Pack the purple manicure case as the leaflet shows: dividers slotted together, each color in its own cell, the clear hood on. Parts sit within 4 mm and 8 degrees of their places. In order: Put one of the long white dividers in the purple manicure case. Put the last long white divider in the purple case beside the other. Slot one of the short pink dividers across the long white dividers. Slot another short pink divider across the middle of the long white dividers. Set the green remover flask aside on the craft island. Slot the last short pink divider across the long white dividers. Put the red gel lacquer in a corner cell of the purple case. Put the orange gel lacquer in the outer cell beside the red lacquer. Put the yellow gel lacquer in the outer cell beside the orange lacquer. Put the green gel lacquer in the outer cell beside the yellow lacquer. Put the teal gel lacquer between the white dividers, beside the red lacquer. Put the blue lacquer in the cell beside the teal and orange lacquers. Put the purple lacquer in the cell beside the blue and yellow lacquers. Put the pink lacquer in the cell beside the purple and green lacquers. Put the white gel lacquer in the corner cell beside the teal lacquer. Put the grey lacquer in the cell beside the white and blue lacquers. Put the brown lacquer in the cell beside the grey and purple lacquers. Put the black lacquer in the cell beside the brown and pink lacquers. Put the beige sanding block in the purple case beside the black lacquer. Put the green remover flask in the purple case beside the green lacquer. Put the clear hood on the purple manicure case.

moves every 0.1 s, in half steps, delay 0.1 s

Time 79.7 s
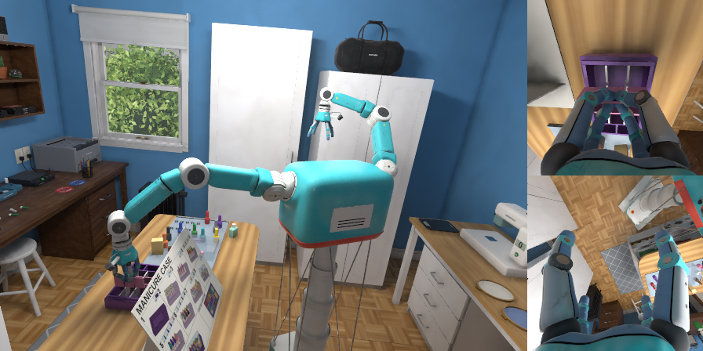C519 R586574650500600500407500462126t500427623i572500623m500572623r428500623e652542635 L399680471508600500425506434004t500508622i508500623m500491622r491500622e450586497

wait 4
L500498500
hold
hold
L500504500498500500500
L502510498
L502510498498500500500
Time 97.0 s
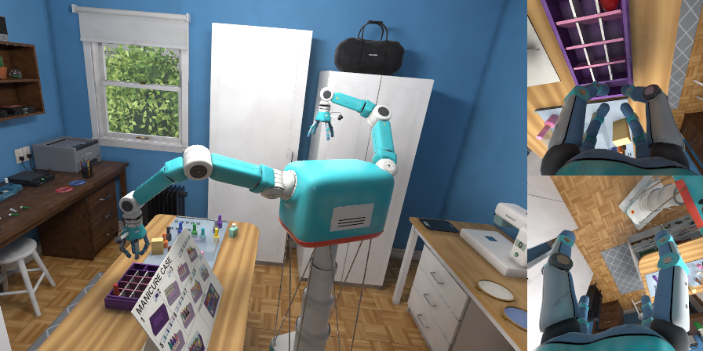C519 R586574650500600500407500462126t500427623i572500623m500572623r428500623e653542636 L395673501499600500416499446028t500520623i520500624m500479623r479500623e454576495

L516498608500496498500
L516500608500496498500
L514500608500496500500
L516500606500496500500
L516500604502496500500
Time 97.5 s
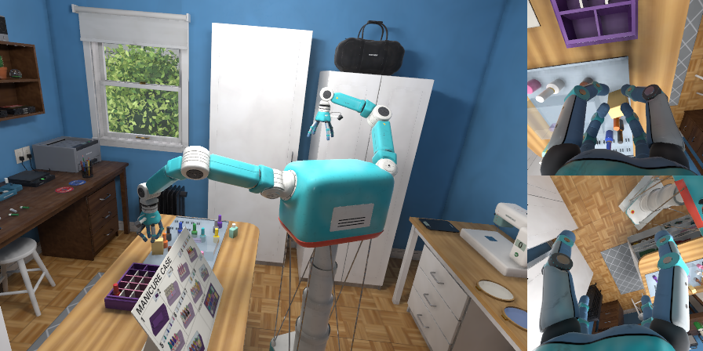C519 R586574650500600500407500462126t500427623i572500623m500572623r428500623e653542636 L400673531500600499418499443028t500521623i520500624m500479623r479500623e452578499

L514502600
L512506590500498500500
L512508576500498500500
L509510552500498500500
L505512528
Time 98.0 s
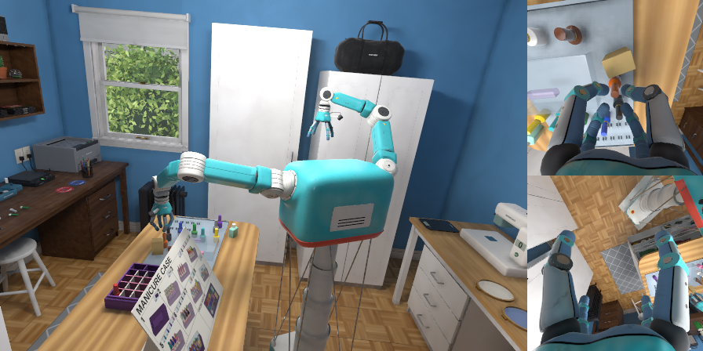C519 R586574650500600500407500462126t500427623i572500623m500572623r428500623e653542636 L403675555500600500419500441028t500521623i520500624m500479623r479500623e447585507

L502510510
L502504500
hold
hold
L500498498
hold
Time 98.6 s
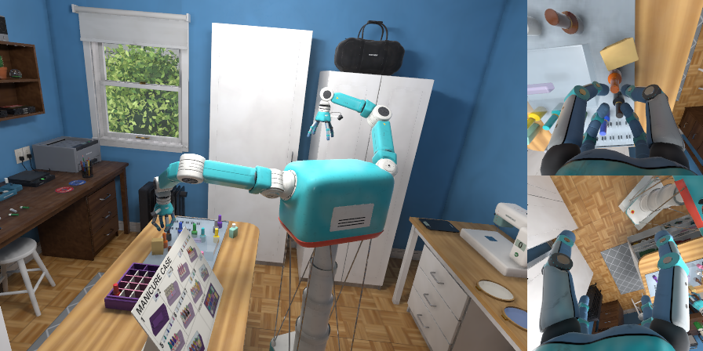C519 R586574650500600500407500462126t500427623i572500623m500572623r428500623e653542636 L404677557500600500419500441028t500521623i520500624m500479623r479500623e445587509

hold
L502506498
L502516498
L500526498
L500532498
L500528500
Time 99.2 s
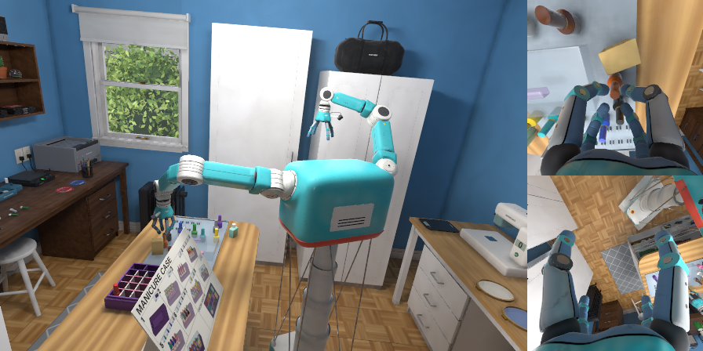C519 R586574650500600500407500462126t500427623i572500623m500572623r428500623e653542636 L404682557500600500419500441028t500521623i520500624m500479623r479500623e445589510

L500518500
L502508498
hold
hold
L500496500
hold
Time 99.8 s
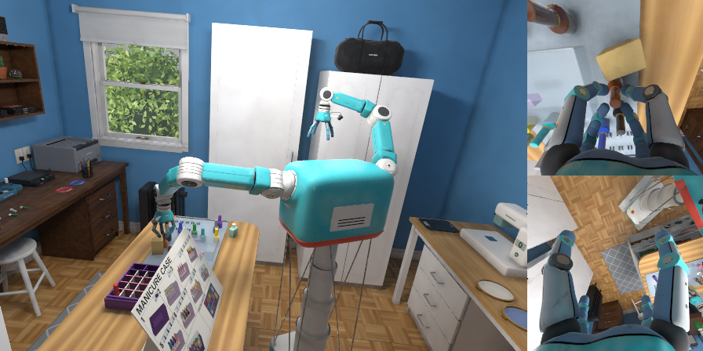C519 R586574650500600500407500462126t500427623i572500623m500572623r428500623e653542636 L404685557500600500419500441028t500521623i520500624m500479623r479500623e444591512

hold
L500498500
L500498502
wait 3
Lt500495500i494500500m500505500r505500500
hold
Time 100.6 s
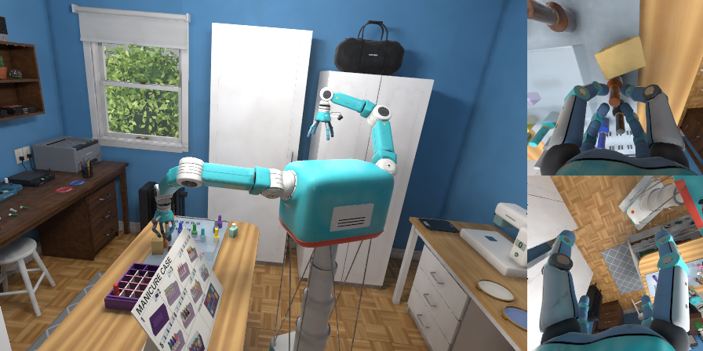C519 R586574650500600500407500462126t500427623i572500623m500572623r428500623e653542636 L404685558500600500419500441028t500521623i520500624m500479623r479500623e444592512

Lt500495500i494500500r505500500
Lt500495500i494500499m500505500r506500500
Lt500495500i494500499m500505500r505500500
Lt500495500i494500500m500505500r506500500
Lt500500499i499500500m500505500r501500500
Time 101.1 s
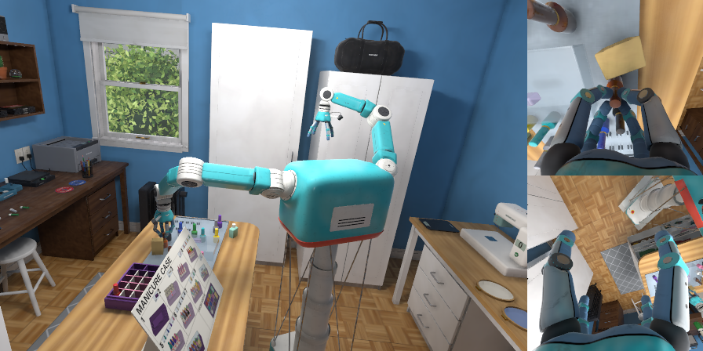C519 R586574650500600500407500462126t500427623i572500623m500572623r428500623e653542636 L404685558500600500419500441014t500513624i513500624m500486623r486500624e444592512

Lt500495497i493500496m500506497r507500496
Lt500491495i487500492m500512493r514500492
Lt500487493i482500489m500516490r518500489
L500492498
L500480498
